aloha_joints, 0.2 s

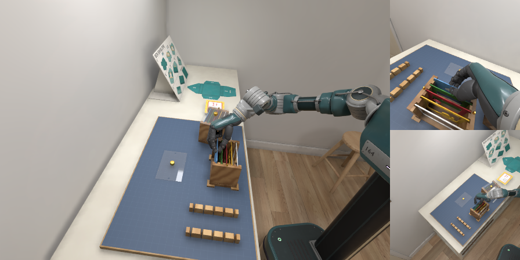R joints 45 49 -34 115 47 -74 62, 583 -146 129, 16 40 -90, 98 -18 10, 0, tips 15 40 124, 24 54 125, 7 52 125, -10 43 56, -22 42 51. Torso joints 621. Base. Camera 772 401 642, -15 -78 -61, -99 13 6
[0.790, 0.854, -0.599, 2.007, 0.816, -1.299, 1.087, 0.00, 0.015, 0.040, 0.124, 0.024, 0.054, 0.125, 0.007, 0.052, 0.125, -0.010, 0.043, 0.056, -0.022, 0.042, 0.051, 0.621, 0.000, 0.000, 0.000]

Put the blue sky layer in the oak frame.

[0.768, 0.855, -0.603, 2.006, 0.801, -1.278, 1.088, 0.00, 0.015, 0.051, 0.120, 0.022, 0.049, 0.123, 0.006, 0.046, 0.122, -0.010, 0.044, 0.055, -0.021, 0.041, 0.051, 0.621, 0.000, 0.000, 0.000]
